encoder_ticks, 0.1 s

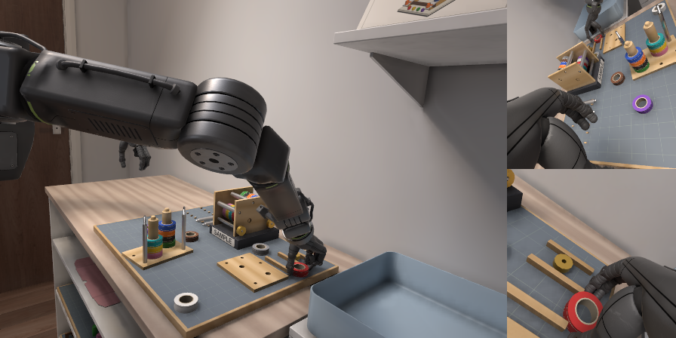R joints 83 54 -119 79 63 -21 57, 600 -328 32, 1 17 -98, 100 -6 0, 45, tips 13 11 105, 20 68 105, 6 68 105, -8 34 55, -18 33 50. L joints 81 75 -88 122 93 -49 -15, 440 216 190, 0 0 -100, -53 85 0, 53, tips 12 -6 104, 20 -72 105, 6 -72 105, -8 -34 56, -18 -33 50. Torso joints 729. Base. Camera 19 -768 401, 67 71 -20, 73 -68 6
2989,2659,699,2946,2763,1812,2698,45,13,11,105,20,68,105,6,68,105,-8,34,55,-18,33,50,2966,2898,1050,3433,3106,1488,1881,53,12,-6,104,20,-72,105,6,-72,105,-8,-34,56,-18,-33,50,729,0,0,2048

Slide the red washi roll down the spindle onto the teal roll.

2989,2659,699,2947,2763,1812,2698,39,13,14,105,20,69,105,6,63,105,-8,34,55,-18,33,50,2966,2898,1050,3433,3106,1488,1881,52,13,-6,104,20,-72,105,6,-72,105,-8,-34,56,-18,-33,49,729,0,0,2048
